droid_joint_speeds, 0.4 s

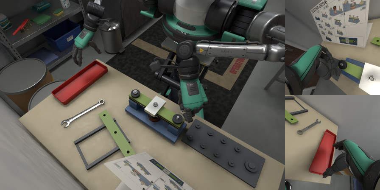R joints 87 102 -80 139 -118 64 -125, 404 -341 956, 0 2 -100, 98 -19 -1, 96, tips 15 -12 123, 21 106 124, 4 106 125, -13 107 122, -28 104 102. L joints 128 49 -113 127 75 -100 122, 439 193 1000, 0 0 -100, -65 -76 0, 4, tips 19 -33 106, 18 -59 107, 7 -45 63, -10 -43 56, -22 -42 51. Torso joints 233. Base. Camera 772 282 1542, -46 -38 -80, -60 80 -3

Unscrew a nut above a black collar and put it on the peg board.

[0.00, 0.00, 0.00, 0.00, 0.00, -0.01, -0.01, 0.00, 0.000, 0.000, 0.000, 0.000, 0.000, 0.000, 0.000, 0.000, 0.000, 0.000, 0.000, 0.000, 0.000, 0.000, 0.000, 0.03, 0.75, -0.13, 0.35, -0.45, 0.43, -0.97, 1.00, 0.000, 0.000, 0.000, 0.000, 0.000, 0.000, 0.000, 0.000, 0.000, 0.000, 0.000, 0.000, 0.000, 0.000, 0.000, 0.000, 0.000, 0.000, 0.000]
